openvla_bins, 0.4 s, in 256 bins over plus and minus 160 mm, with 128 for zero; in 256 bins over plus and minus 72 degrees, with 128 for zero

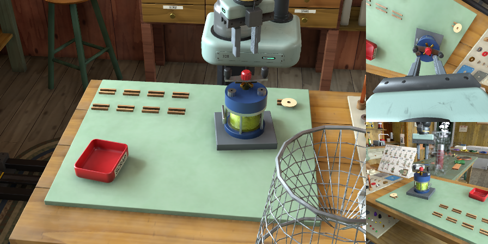R 144 -169 1242, 3 80 59, 95 -21 24, 34. Base. Camera 855, -3 -80 -59

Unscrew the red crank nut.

130 131 127 128 131 131 79 128 128 128
